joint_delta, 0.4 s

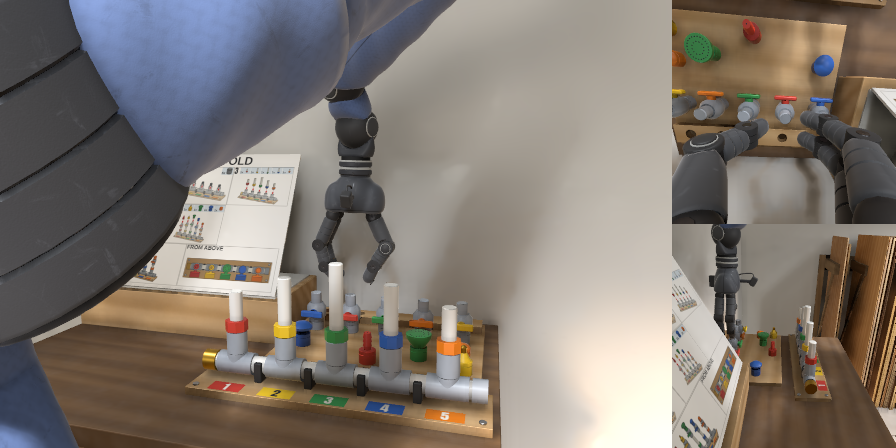R joints 124 15 -126 97 -59 30 66, 791 -11 949, -1 3 -100, -24 97 3, 39, tips 0 -32 177, 15 30 178, -15 30 178. Torso joints 568. Camera -35 -471 1168, 85 51 -14, 51 -86 -1

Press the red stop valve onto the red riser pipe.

R497501501503502493504499t500500500i500500500m500501500
